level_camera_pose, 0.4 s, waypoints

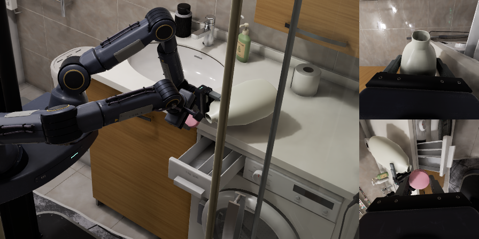R 86 1043 1393, 37 77 52, -44 64 -63, 53. L 213 1128 1556, 74 -4 -67, 11 99 6, 90. Camera 1219, 3 60 80, 100 -5 0
R521761598537577552456564437053 L553782639574496433511599506090

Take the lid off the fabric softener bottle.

R521761598537577552456564437043 L553782639574493433518598510081
